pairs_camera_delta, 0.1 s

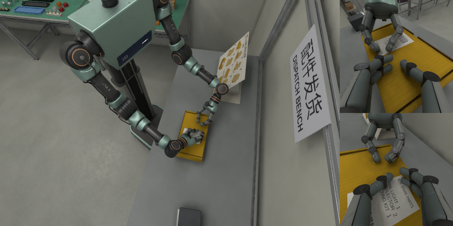R 172 115 1029, 67 -28 68, 72 45 -52, 14, tips 0 -15 146, 12 14 147, -12 16 147. L 189 57 1060, -52 84 17, -66 -51 55, 14, tips 0 16 146, 12 -14 146, -12 -15 146. Base. Camera 1076, -9 -47 -88

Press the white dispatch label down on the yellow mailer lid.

R: position x=-6 y=-2 z=-10 rotation rx=+0.2 ry=-0.2 rz=+1.8 grip=+21 thumb thumb_x=+0 thumb_y=-13 thumb_z=+0 index index_x=+0 index_y=+12 index_z=+0 middle middle_x=+0 middle_y=+20 middle_z=+1 | L: position x=-2 y=-8 z=-6 rotation rx=+1.0 ry=-0.6 rz=-0.9 grip=+17 thumb thumb_x=+0 thumb_y=+12 thumb_z=+0 index index_x=+0 index_y=-13 index_z=+0 middle middle_x=+0 middle_y=-11 middle_z=+0 | base forward=+0 left=+0 turn_left=+0.0
